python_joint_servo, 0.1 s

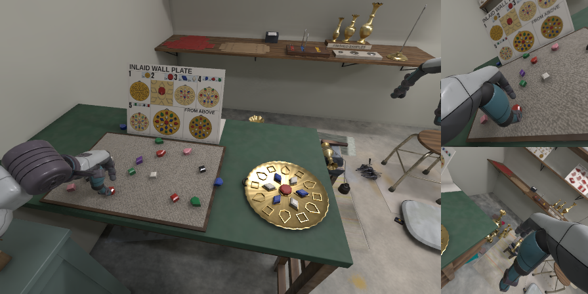R joints 55 91 -21 102 -95 63 -167, 643 -612 1141, 0 0 -100, 100 0 0, 119, tips 21 -13 152, 30 130 154, 6 130 155. L joints 53 63 -37 126 37 -74 52, 640 296 919, 4 -1 -100, -100 -1 -4, 19, tips 21 -31 153, 23 -86 155, 9 -54 93. Torso joints 467. Base. Camera 206 -9 1434, 74 -8 -67, -11 -99 0
right.servo_j([0.968, 1.592, -0.365, 1.786, -1.655, 1.107, -2.909])
right.gripper.move(0.119)
right.move_thumb(0.021, -0.013, 0.152)
right.move_index(0.030, 0.130, 0.154)
right.move_middle(0.006, 0.130, 0.155)
left.servo_j([0.926, 1.096, -0.646, 2.201, 0.653, -1.286, 0.903])
left.gripper.move(0.019)
left.move_thumb(0.021, -0.031, 0.153)
left.move_index(0.023, -0.086, 0.155)
left.move_middle(0.009, -0.054, 0.093)
torso.move(0.467)
base.move(0.000, 0.000, 0.000)

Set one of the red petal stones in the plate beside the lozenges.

right.servo_j([0.968, 1.591, -0.364, 1.786, -1.657, 1.109, -2.909])
left.servo_j([0.912, 1.101, -0.643, 2.194, 0.629, -1.290, 0.928])
left.gripper.move(0.020)
left.move_thumb(0.021, -0.030, 0.153)
left.move_index(0.022, -0.086, 0.155)
